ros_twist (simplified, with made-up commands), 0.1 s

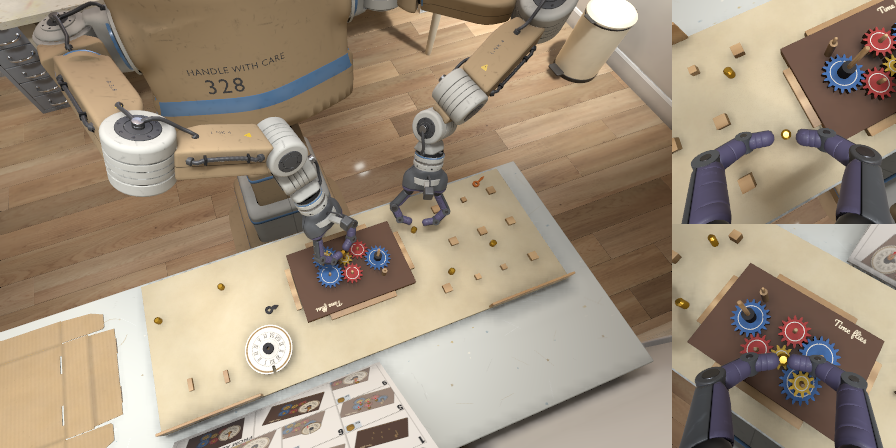R 411 66 885, 44 25 -86, 51 -86 1, 8, tips 0 -13 130, 0 11 130. L 397 248 870, 46 -21 -86, -42 -91 0, 22, tips 0 20 129, 0 -18 130. Base. Camera 700 -41 1651, -42 13 -90, 34 94 -2

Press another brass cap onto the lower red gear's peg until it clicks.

right_twist: {linear: {x: 0.001, y: 0.001, z: -0.006}, angular: {x: 0.00, y: 0.00, z: 0.00}}
right_gripper: {position: 0.000}
right_thumb: {thumb_x: 0.000, thumb_y: 0.000, thumb_z: 0.000}
right_index: {index_x: 0.000, index_y: 0.000, index_z: 0.000}
left_twist: {linear: {x: 0.000, y: 0.000, z: 0.000}, angular: {x: 0.00, y: 0.00, z: 0.00}}
left_gripper: {position: 0.023}
left_thumb: {thumb_x: 0.000, thumb_y: 0.000, thumb_z: 0.000}
left_index: {index_x: 0.000, index_y: 0.000, index_z: 0.000}
cmd_vel: {linear: {x: 0.000, y: 0.000}, angular: {z: 0.00}}
